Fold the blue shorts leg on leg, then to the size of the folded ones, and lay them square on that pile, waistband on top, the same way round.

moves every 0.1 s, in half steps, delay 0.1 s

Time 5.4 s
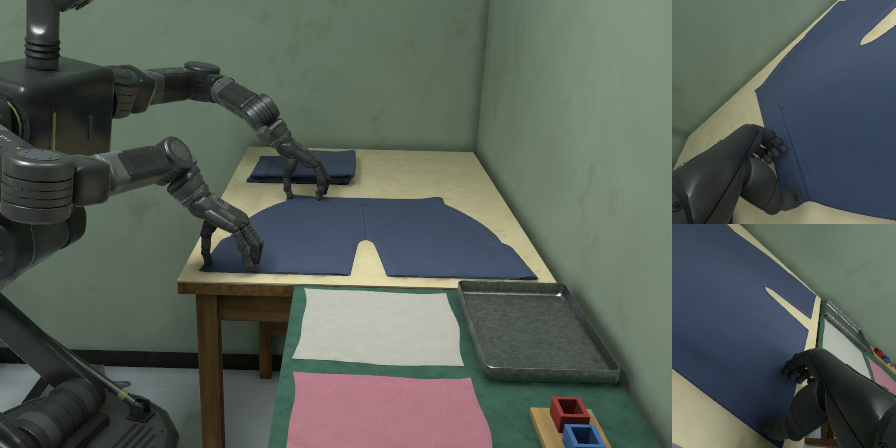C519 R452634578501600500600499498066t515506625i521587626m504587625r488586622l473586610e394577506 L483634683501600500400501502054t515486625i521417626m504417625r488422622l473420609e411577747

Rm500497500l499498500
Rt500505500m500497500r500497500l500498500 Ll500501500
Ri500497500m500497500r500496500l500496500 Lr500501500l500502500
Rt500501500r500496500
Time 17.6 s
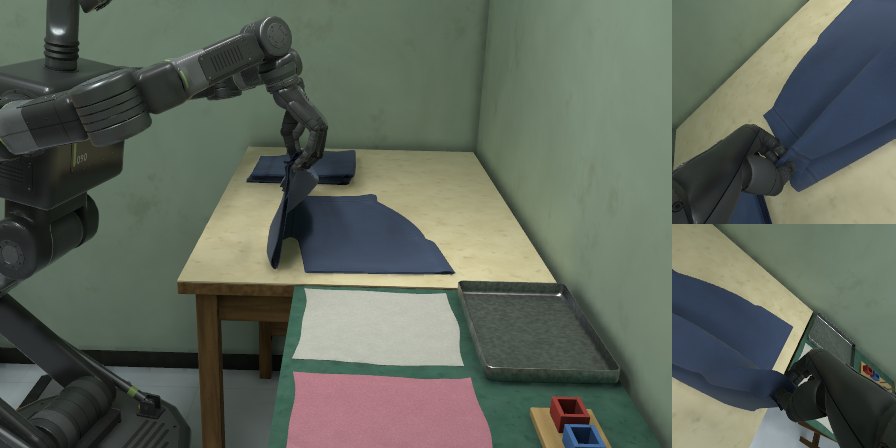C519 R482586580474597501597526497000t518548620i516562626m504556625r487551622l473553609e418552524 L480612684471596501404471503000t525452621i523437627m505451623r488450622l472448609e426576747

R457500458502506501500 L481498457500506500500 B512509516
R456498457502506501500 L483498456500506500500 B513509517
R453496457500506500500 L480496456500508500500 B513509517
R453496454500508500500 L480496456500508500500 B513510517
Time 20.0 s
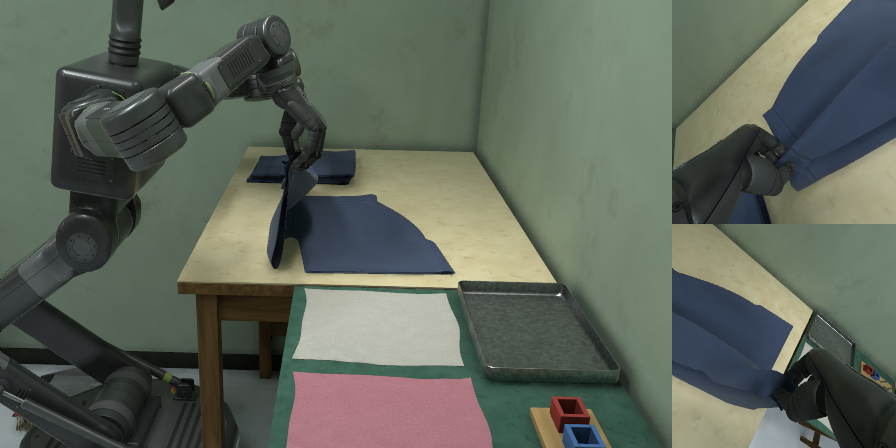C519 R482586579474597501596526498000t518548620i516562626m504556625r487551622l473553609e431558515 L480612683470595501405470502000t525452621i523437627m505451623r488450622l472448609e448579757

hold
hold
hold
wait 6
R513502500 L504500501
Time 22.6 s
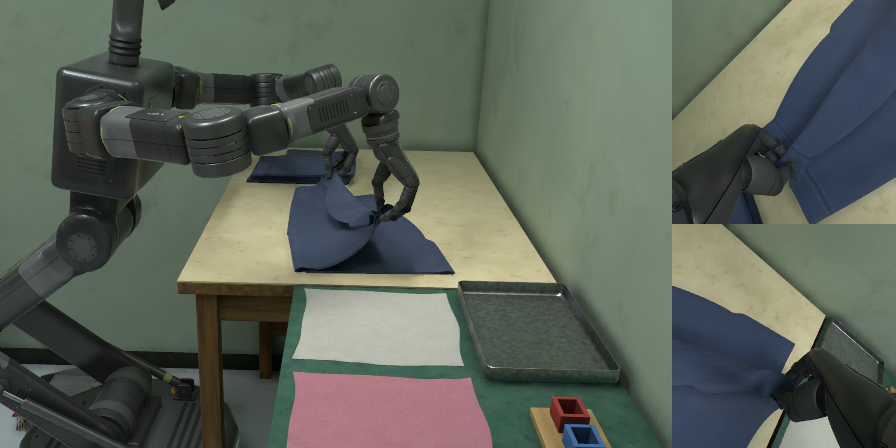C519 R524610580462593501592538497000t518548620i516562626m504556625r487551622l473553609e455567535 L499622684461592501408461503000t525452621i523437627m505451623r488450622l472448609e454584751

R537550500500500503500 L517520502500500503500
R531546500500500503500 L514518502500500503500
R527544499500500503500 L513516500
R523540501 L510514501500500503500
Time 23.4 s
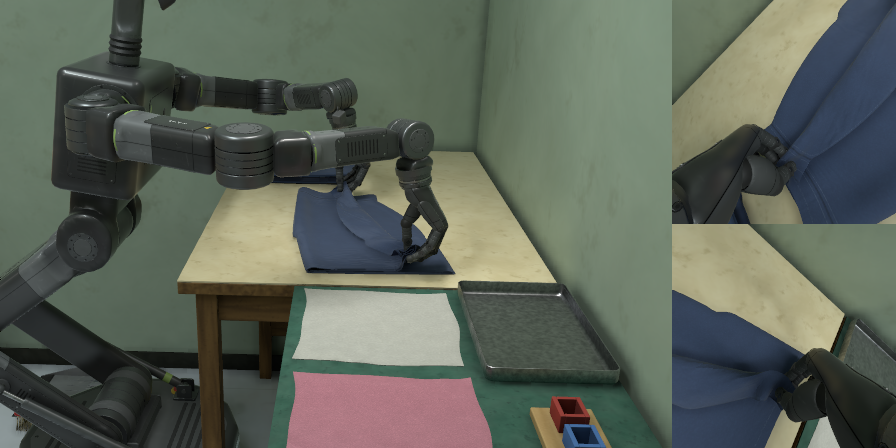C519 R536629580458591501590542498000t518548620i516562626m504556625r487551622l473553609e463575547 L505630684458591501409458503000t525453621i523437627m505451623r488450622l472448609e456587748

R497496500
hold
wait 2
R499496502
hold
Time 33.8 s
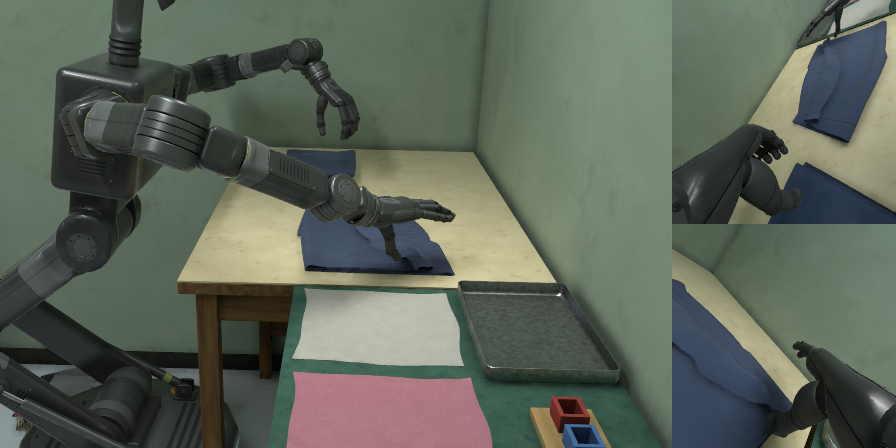C519 R537626580539588526574453548096t515513624i526638603m504637614r484637605l464618591e440561521 L500604721501600500420501560052t515487624i521420625m504420625r487419622l473418609e416576775

R506516502500500497500m500505497
R509508505m500504497
R515504505m500504498
R522496511m500503498
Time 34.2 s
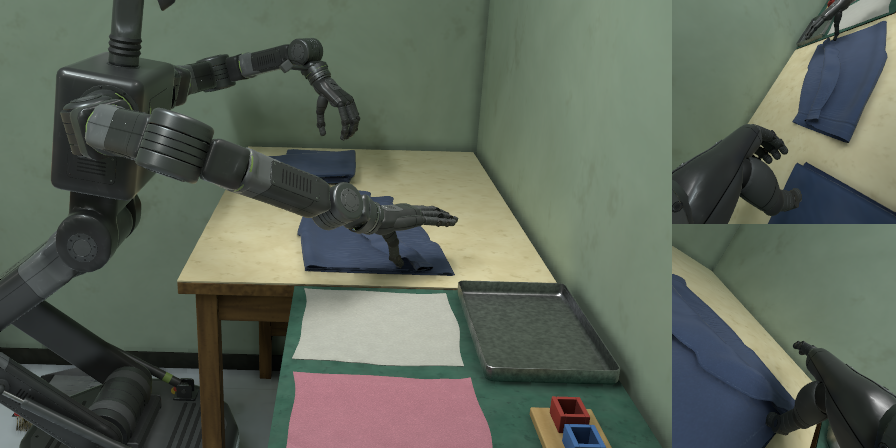C519 R539629581540588526573452548096t515513624i526638603m504644610r484640603l463621588e442565522 L500604721501600500420501560052t515487624i521420625m504420625r487419622l473418609e416576775

R528498513
R531498516
R530496518
R523496522500500500500
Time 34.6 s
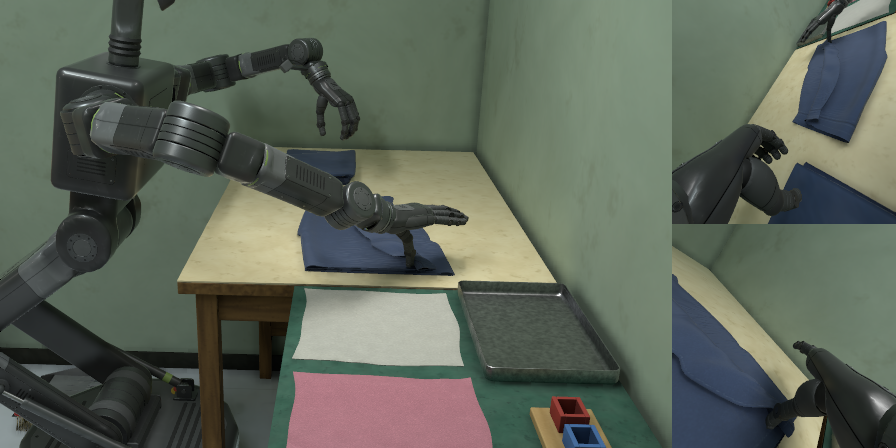C519 R545629584540588526574453548096t515513624i526638603m504646608r484640603l463621588e448563528 L500604721501600500420501560052t515487624i521420625m504420625r487419622l473418609e416576775

R515498526
R508498528
R500498531
R493498536
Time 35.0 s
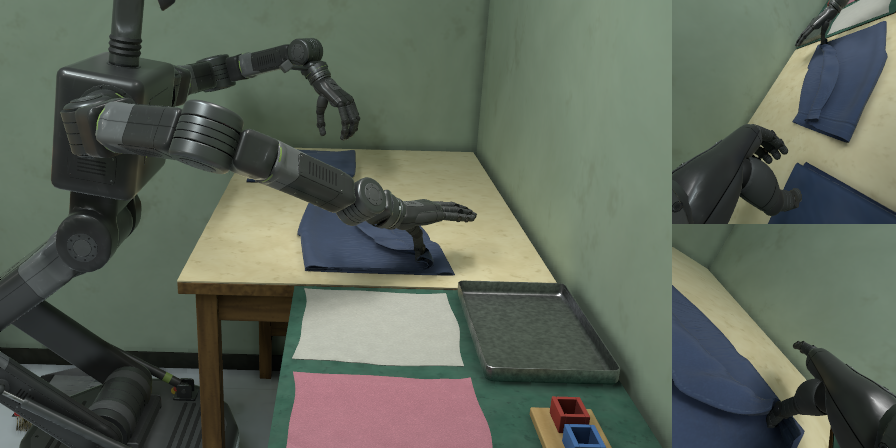C519 R548629590540588526574453548096t515513624i526638603m504646608r484640603l463621588e451566530 L500604721501600499420501560052t515487624i521420625m504420625r487419622l473418609e416576775

R488498535
R487498534
R487498534
R488498532
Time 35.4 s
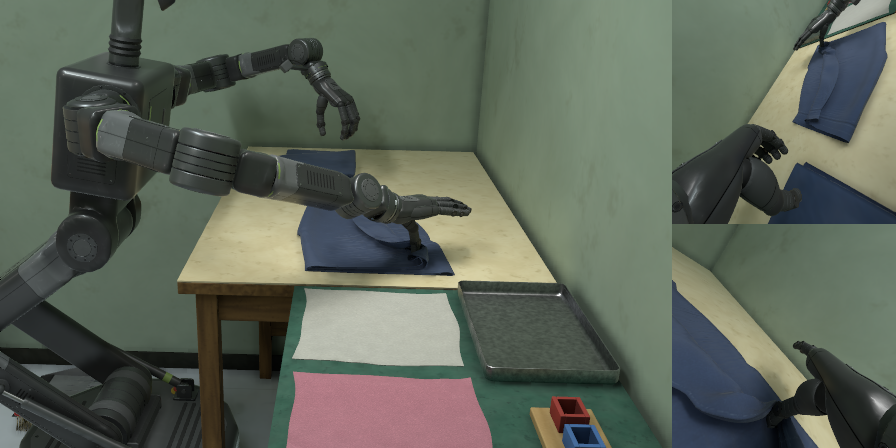C519 R547629597540588526574453548096t515513624i526638603m504646608r484640603l463621588e450575529 L500604721501600499420501560052t515487624i521420625m504420625r487419622l473418609e416576775

R490496531
R488498529
R488498529
R489498525
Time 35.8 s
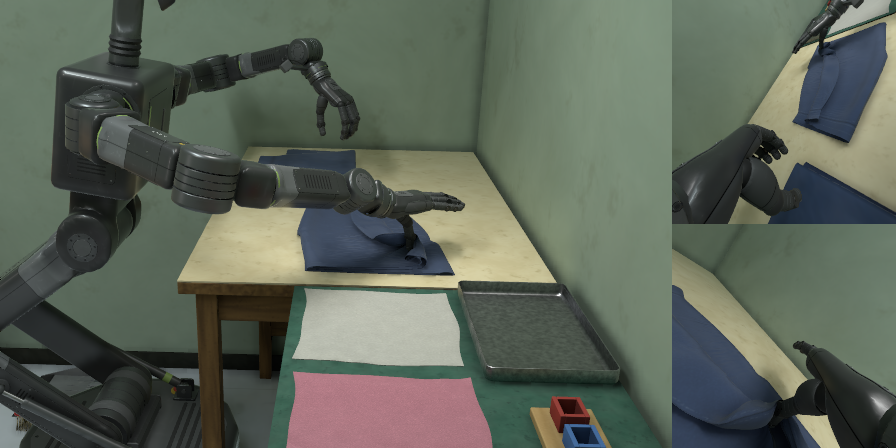C519 R545629604540588526574453548096t515513624i526638603m504646608r484640603l463621588e450581529 L500604721501600499420501560052t515487624i521420625m504420625r487419622l473418609e416576775

R489498522
R489498519
R490498518
R491498513
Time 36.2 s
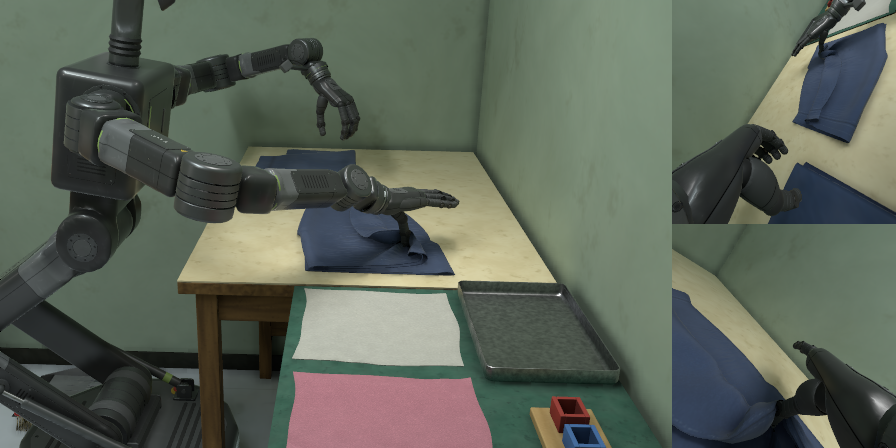C519 R543629609540588526574453548096t515513624i526638603m504646608r484640603l463621588e450584530 L500604721501600499420501560052t515487624i521420625m504420625r487419622l473418609e416576775

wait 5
R497498497
hold
hold
hold
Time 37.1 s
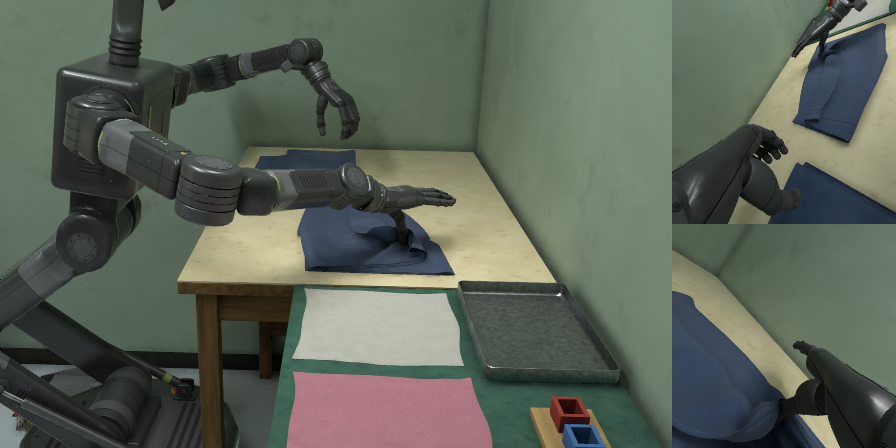C519 R542629611540588526574453548096t515513624i526638603m504646608r484640603l463621588e450585531 L500604721501600499420501560052t515487624i521420625m504420625r487419622l473418609e416576775

R503498490
R507498482
R511498475
R512498474
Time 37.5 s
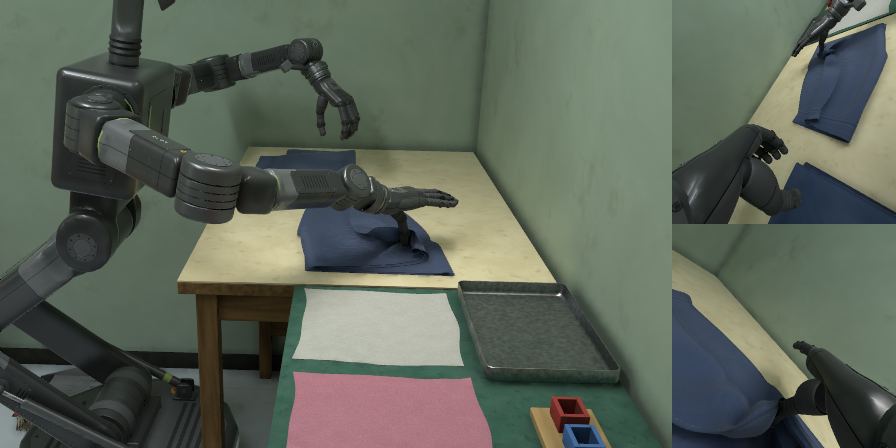C519 R543629608540588526574453548096t515513624i526638603m504646608r484640603l463621588e450584530 L500604721501600499420501560052t515487624i521420625m504420625r487419622l473418609e416576775

R517498475
R519498474
R524498476
R525498477499500502500
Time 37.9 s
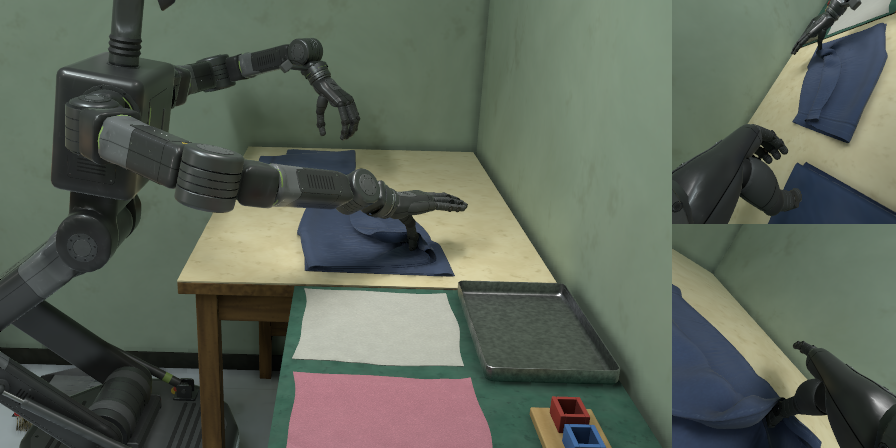C519 R548629603540588526574453548096t515513624i526638603m504646608r484640603l463621588e452578531 L500604721501600499420501560052t515487624i521420625m504420625r487419622l473418609e416576775

R530498478e526436531
R531496479
R533496481
R533498483e531450553
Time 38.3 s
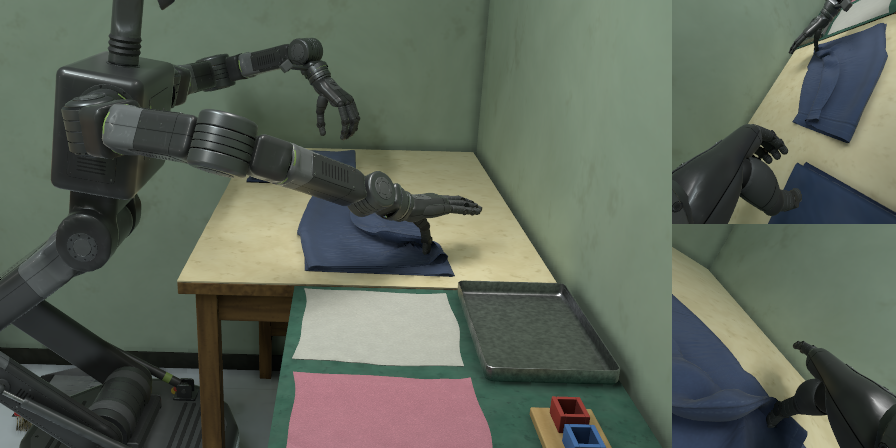C519 R555629598539588526574453549096t515513624i526638603m504646608r484640603l463621588e458564539 L500604721501600500420501560052t515487624i521420625m504420625r487419622l473418609e416575775

R533496486
R529500488
R529498491
R525500492e518506531
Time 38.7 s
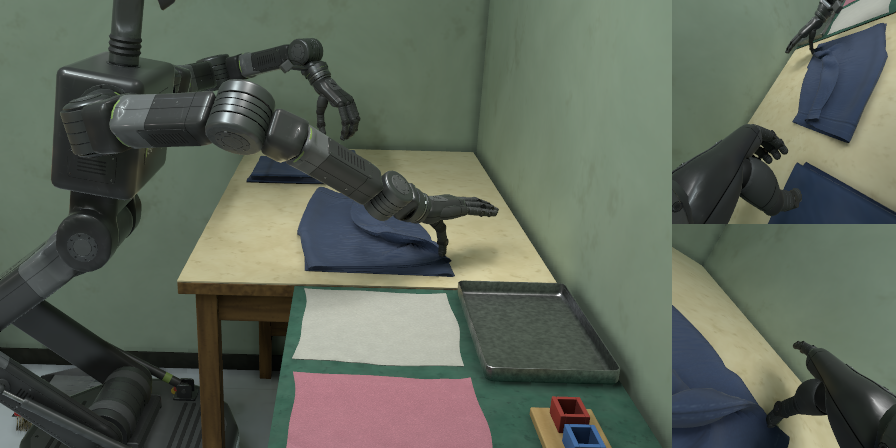C519 R562629596539588526574453549096t515513624i526638603m504646608r484640603l463621588e463559549 L500604721501600500420501560052t515487624i521420625m504420625r487419622l473418609e416576775

R524498494
R518498494
R510498498
hold
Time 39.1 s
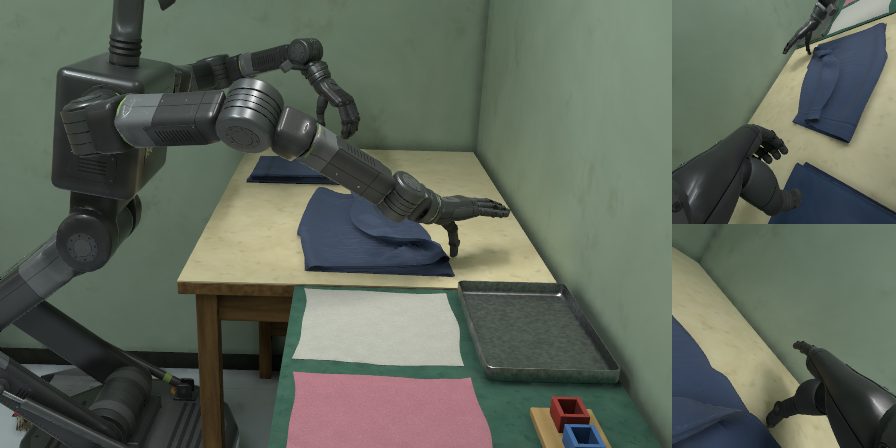C519 R566629595539589525574454549096t515513624i526638603m504646608r484640603l463621588e465560553 L500604721501600499420501560052t515487624i521420625m504420625r487419622l473418609e416576775

hold
hold
R489478501e492494482
R480458504503500500500
R472452505
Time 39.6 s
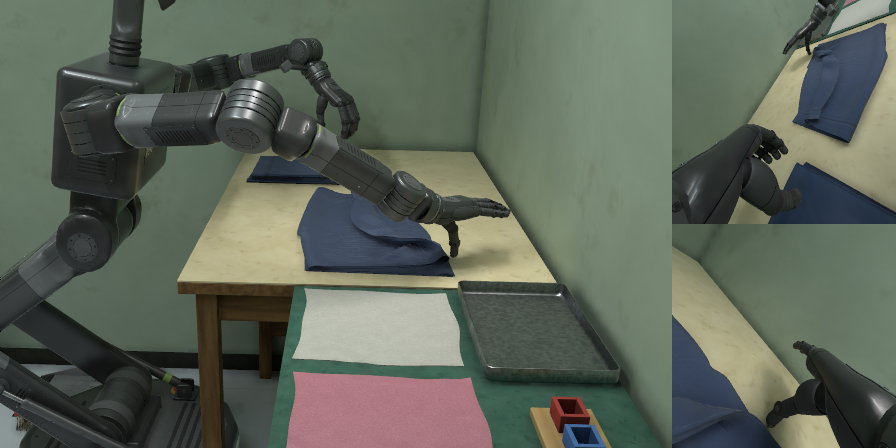C519 R566628596539589525574454549096t515513624i526638603m504646608r484640603l463621588e464560552 L500604721501600499420501560052t515487624i521420625m504420625r487419622l473418609e416576775

R462462510
R450476515
R439490519
R424496521
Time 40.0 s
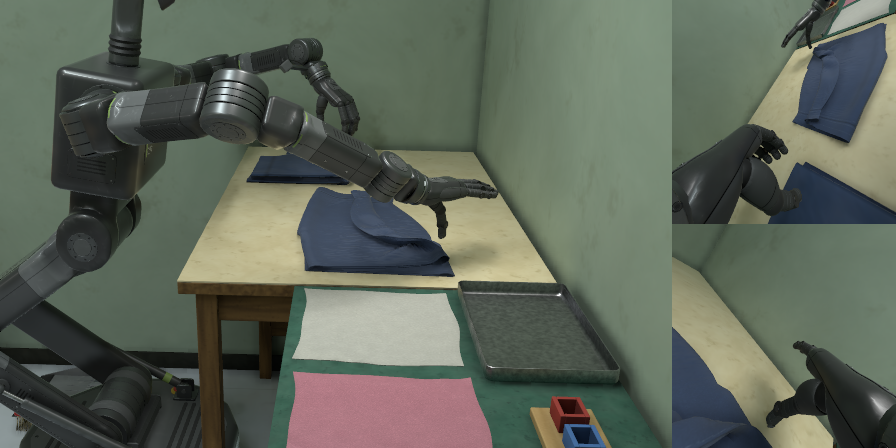C519 R556620599539588526574453548096t515513624i526638603m504646608r484640603l463621588e456557539 L500604721501600499420501560052t515487624i521420625m504420625r487419622l473418609e416576775

R414496524
R411494527
R414494526
R423494526
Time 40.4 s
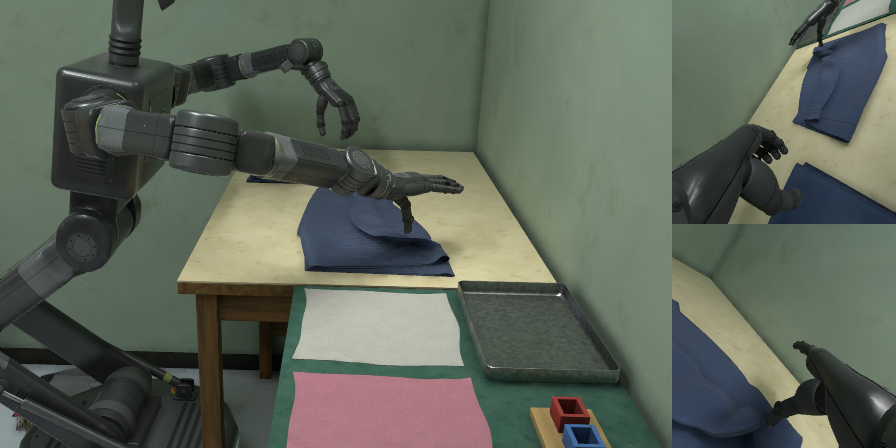C519 R539619604539588526574453548096t515513624i526638603m504646608r484640603l463621588e446570525 L500604721501600499420501560052t515487624i521420625m504420625r487419622l473418609e416576775

R434500522
R446516517500500500500
R457534513
R468544509
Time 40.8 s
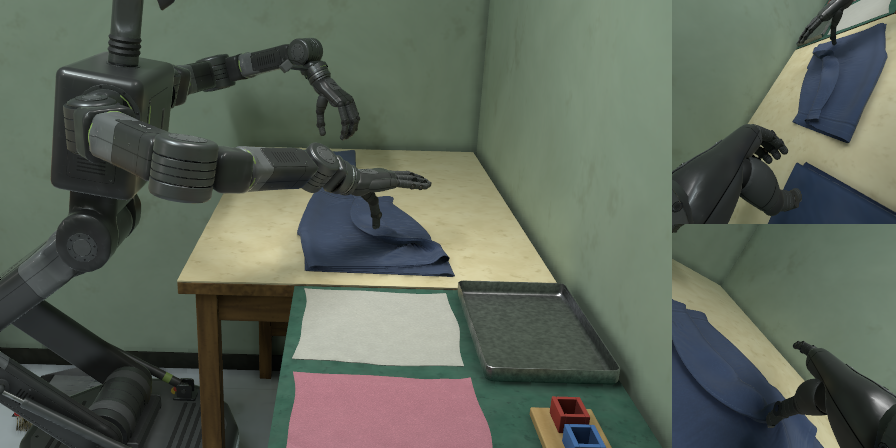C519 R527620608540588526574453548096t515513624i526638603m504646608r484640603l463621588e443575522 L500604721501600499420501560052t515487624i521420625m504420625r487419622l473418609e416576775

R478542507e490550499
R492526509e498542506
R507510514e509524511
R517500517
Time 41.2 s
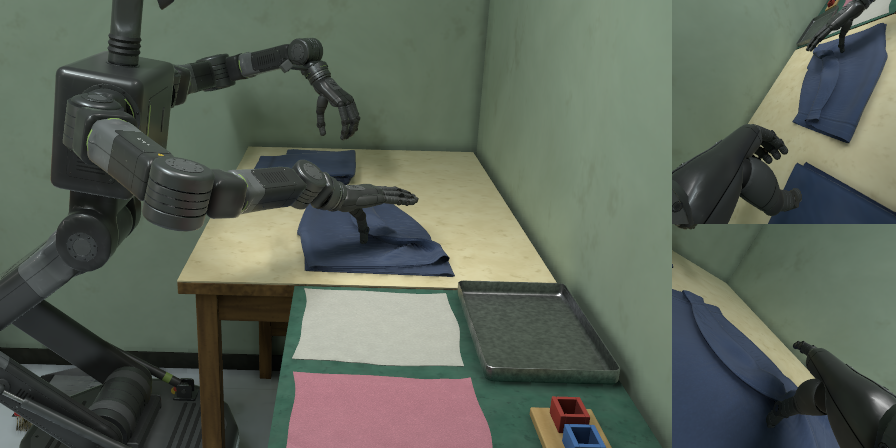C519 R522629610540588526574453548096t515513624i526638603m504646608r484640603l463621588e442586522 L500604721501600499420501560052t515487624i521420625m504420625r487419622l473418609e416576775

R521498518
R524496518
R524498521
R526498522
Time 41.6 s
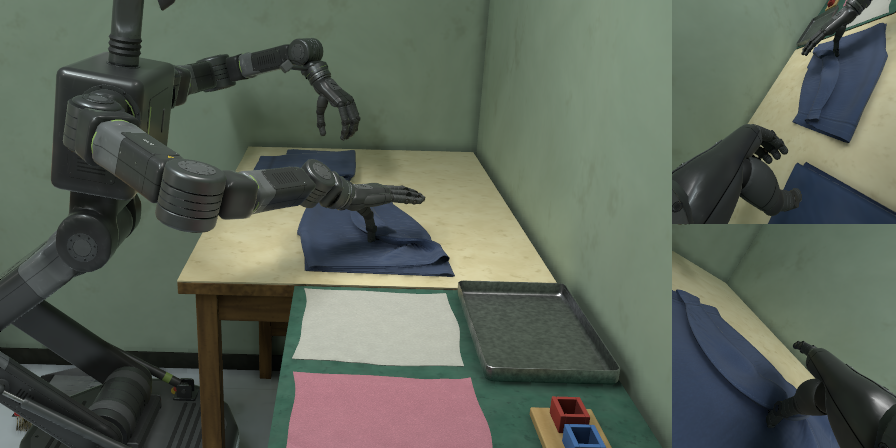C519 R527629615539588526574453548096t515513624i526638603m504646608r484640603l463621588e447586527 L500604721501600499420501560052t515487624i521420625m504420625r487419622l473418609e416576775

R529498522
R530498520
R531498519
R535498512
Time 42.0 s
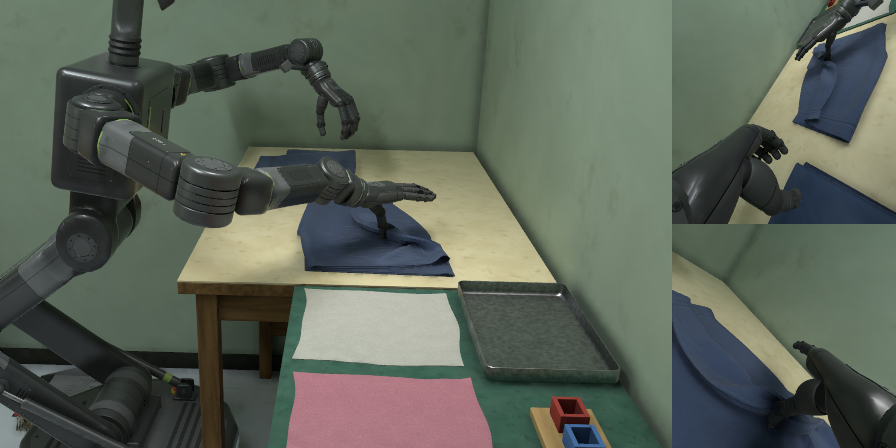C519 R534629620539588526574453548096t515513624i526638603m504646608r484640603l463621588e452586533 L500604721501600500420501560052t515487624i521420625m504420625r487419622l473418609e416576775

R537496506
R538496501
R537498500
R538496499
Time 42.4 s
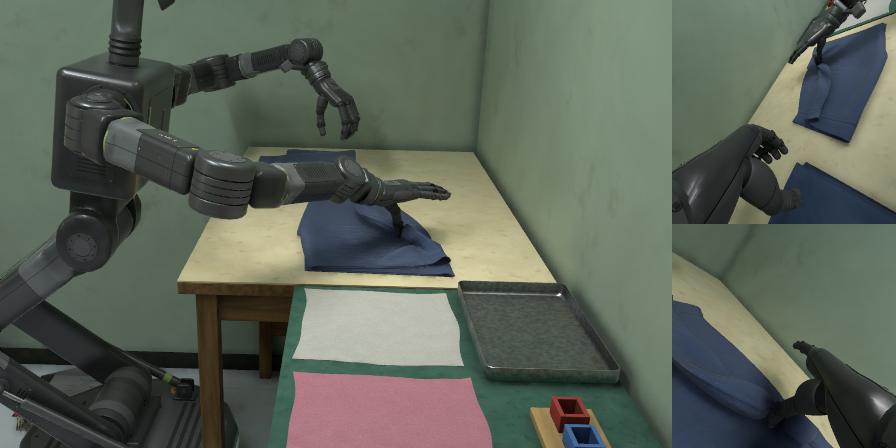C519 R541629621539588526574453548096t515513624i526638603m504646608r484640603l463621588e456584537 L500604721501600499420501560052t515487624i521420625m504420625r487419622l473418609e416576775

R539498497
R538498496
R535498493
R532496491
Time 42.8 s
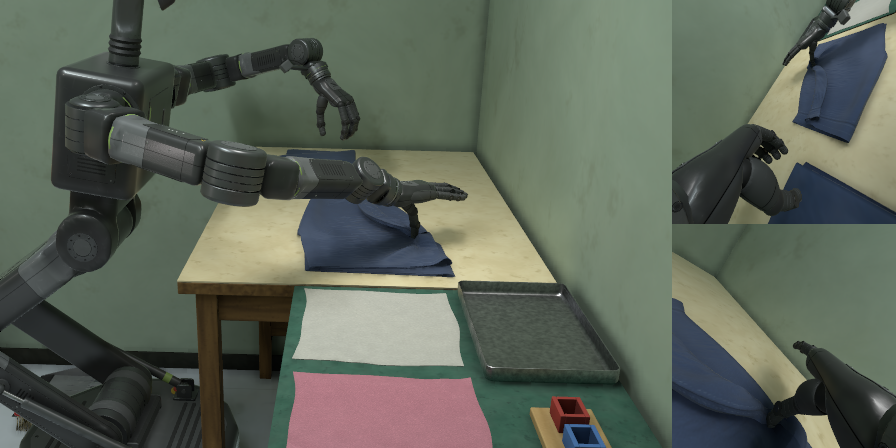C519 R551629621539588526574453548096t515513624i526638603m504646608r484640603l463621588e460580543 L500604721501600499420501560052t515487624i521420625m504420625r487419622l473418609e416576775

R532498488
R529498488
R526498488
R523498488
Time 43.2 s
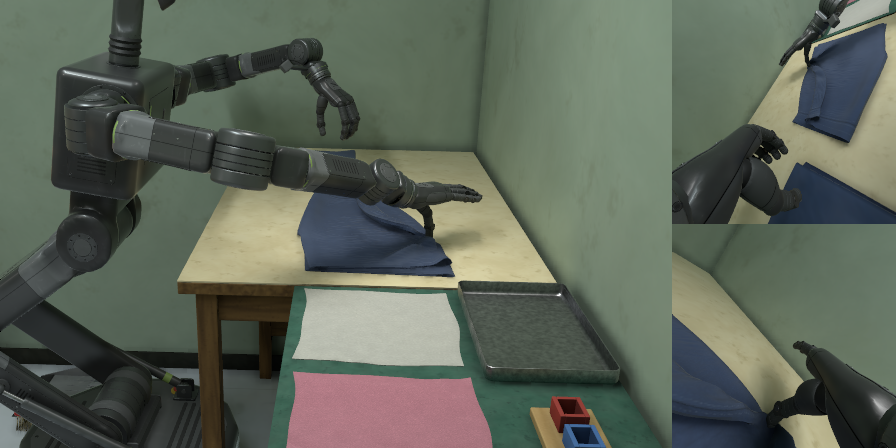C519 R557629619539588526574453548096t515513624i526638603m504646608r484640603l463621588e463576547 L500604721501600499420501560052t515487624i521420625m504420625r487419622l473418609e416576775

R520496489
R512496492
hold
hold
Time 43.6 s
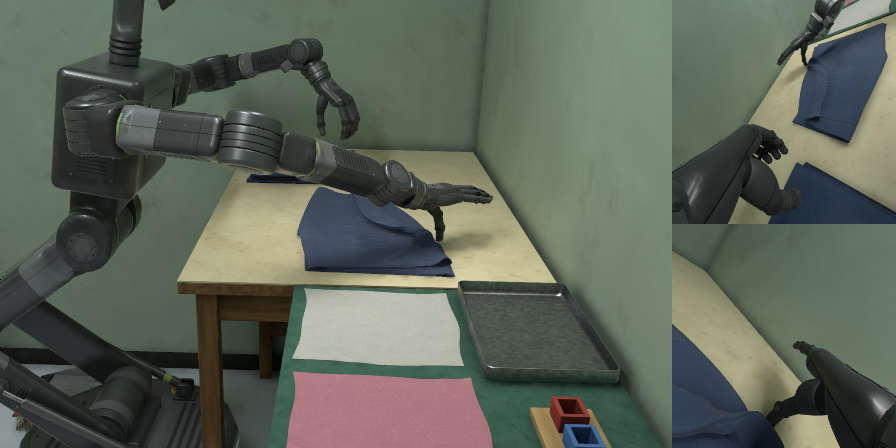C519 R562629617539588526574453548096t515513624i526638603m504646608r484640603l463621588e465570551 L500604721501600499420501560052t515487624i521420625m504420625r487419622l473418609e416576775

R497498497
hold
hold
R489478504
R478458507
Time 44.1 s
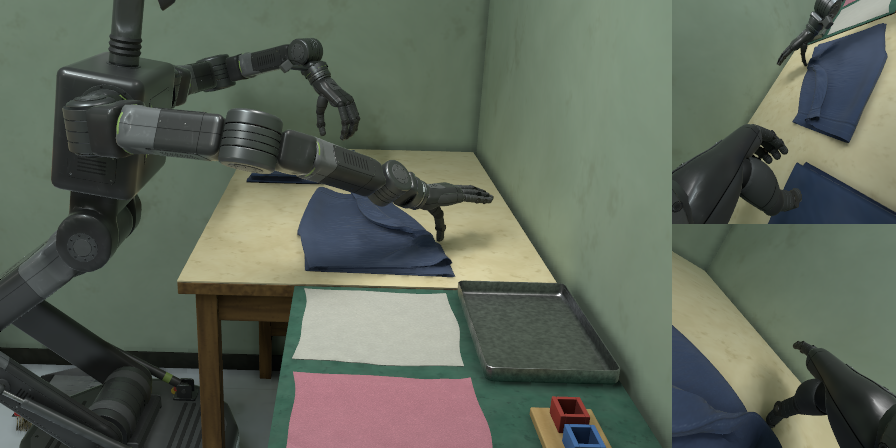C519 R561628618539588526574453548096t515513624i526638603m504646608r484640603l463621588e465570551 L500604721501600499420501560052t515487624i521420625m504420625r487419622l473418609e416576775

R468454512
R460466519
R448478524
R438488529
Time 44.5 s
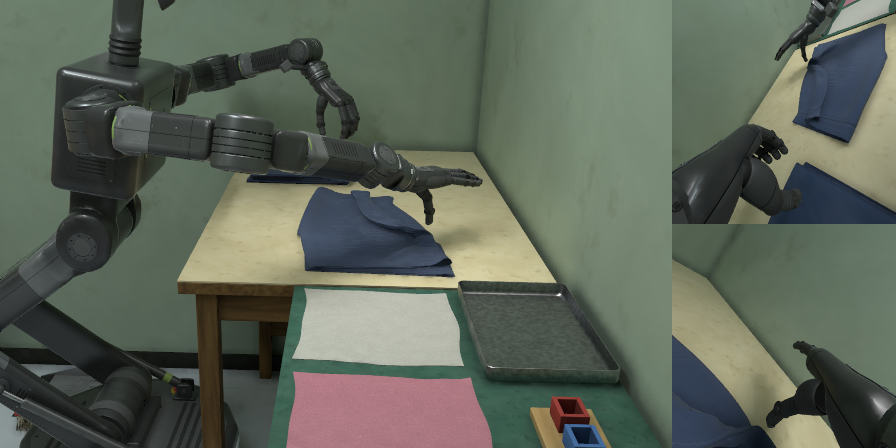C519 R555620621540588526574453548096t515513624i526638603m504646608r484640603l463621588e462570546 L500604721501600499420501560052t515487624i521420625m504420625r487419622l473418609e416576775

R426494534e484528476
R418494540
R415494540
R416498539
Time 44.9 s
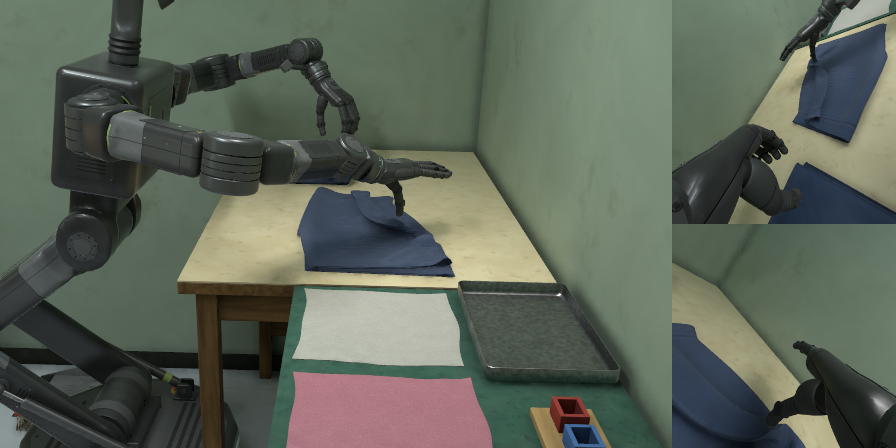C519 R539619629540588526574453548096t515513624i526638603m504646608r484640603l463621588e458576540 L500604721501600499420501560052t515487624i521420625m504420625r487419622l473418609e416575775

R425498535
R433500532
R447514525
R459532520
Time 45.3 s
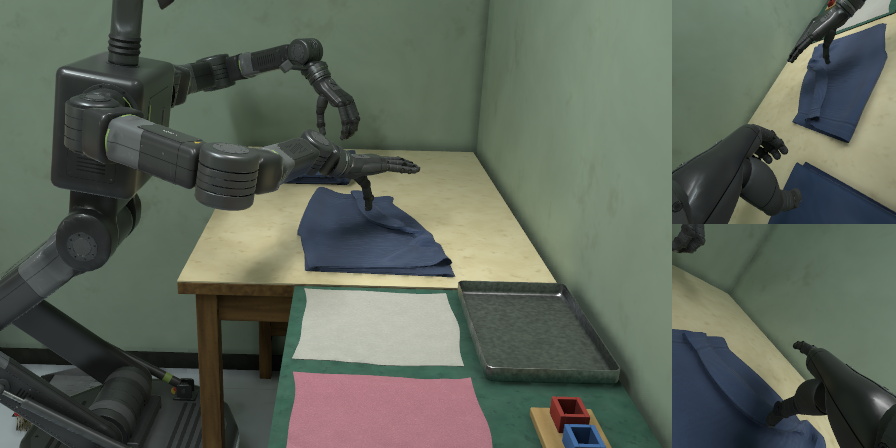C519 R523620637540588526574453548096t515513624i526638603m504646608r484640603l463621588e457583538 L500604721501600499420501560052t515487624i521420625m504420625r487419622l473418609e416575775

R469544515
R474542512
R492526512
R510508513
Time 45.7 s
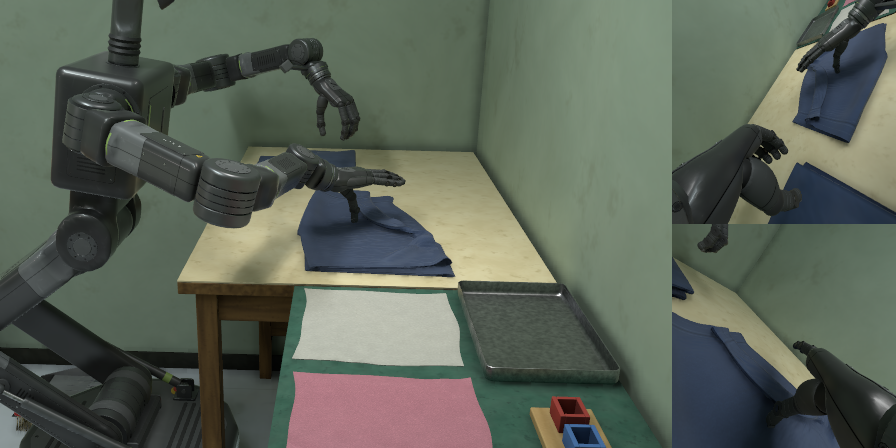C519 R518629640540588526574453548096t515513624i526638603m504646608r484640603l463621588e457590540 L500604721501600499420501560052t515487624i521420625m504420625r487419622l473418609e416575775

R521500515
R525500517
R528500516
R530498518
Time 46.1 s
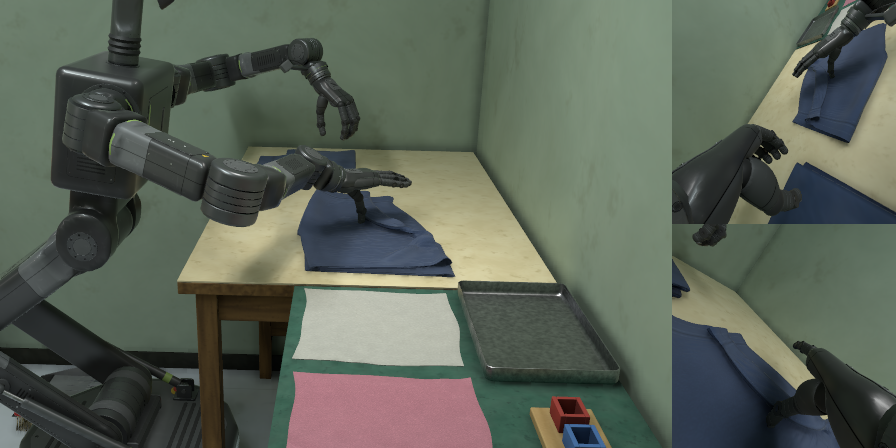C519 R523629643539588526574453548096t515513624i526638603m504646608r484640603l463621588e459590544 L500604721501600499420501560052t515487624i521420625m504420625r487419622l473418609e416575775

R531496519
R533496520
R535498517
R537498516
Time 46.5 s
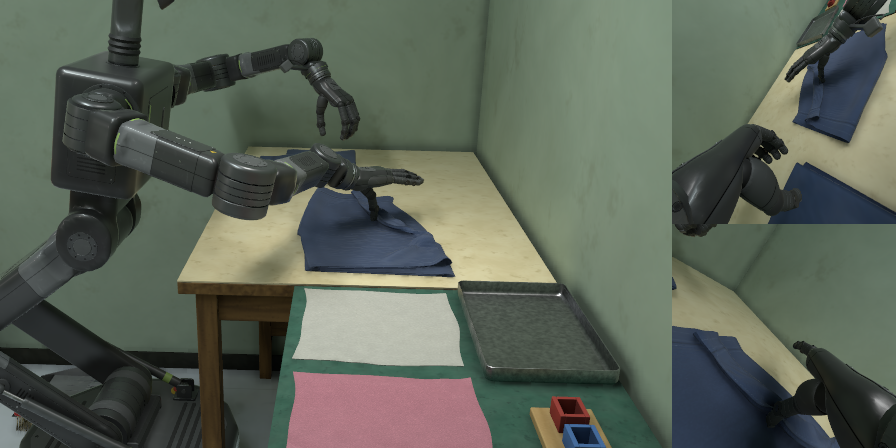C519 R531629648539588526574453548096t515513624i526638603m504646608r484640603l463621588e463589551 L500604721501600499420501560052t515487624i521420625m504420625r487419622l473418609e416575775

R538496511
R540496508
R540498503
R540498503
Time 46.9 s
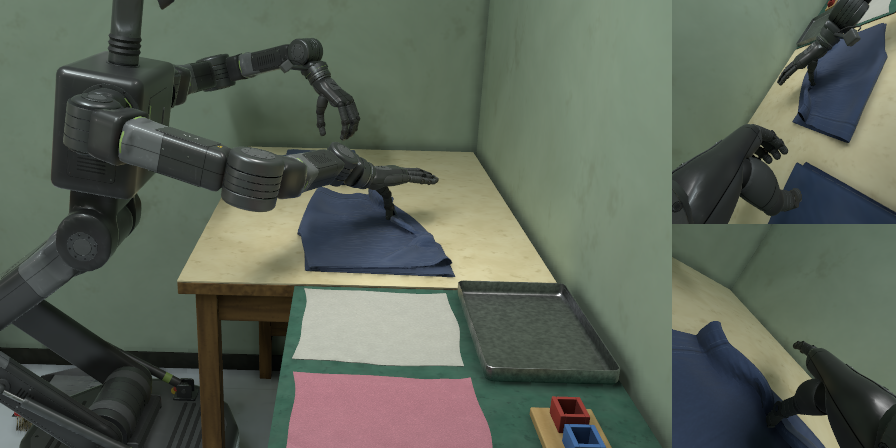C519 R539629651539588526574453548096t515513624i526638603m504646608r484640603l463621588e465588556 L500604721501600499420501560052t515487624i521420625m504420625r487419622l473418609e416575775

R540496500
R540496500
R538498499
R535496499
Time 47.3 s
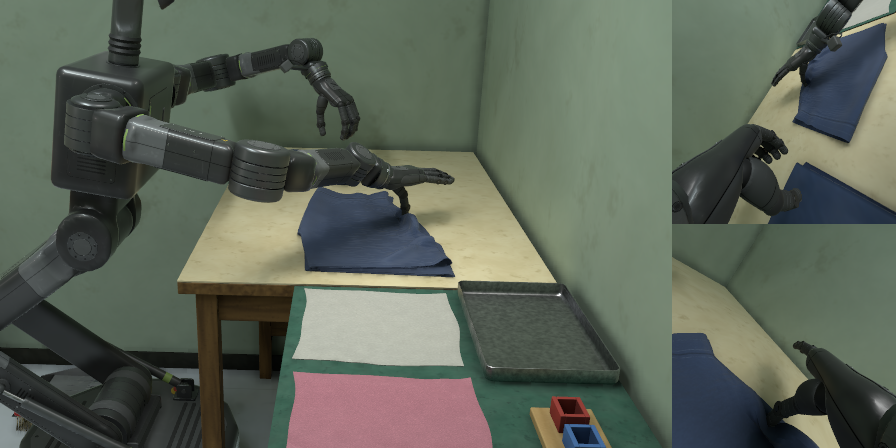C519 R548629651539588526574453548096t515513624i526638603m504646608r484640603l463621588e467586561 L500604721501600499420501560052t515487624i521420625m504420625r487419622l473418609e416575775

R532496496
R530496496
R527496497
R523498498
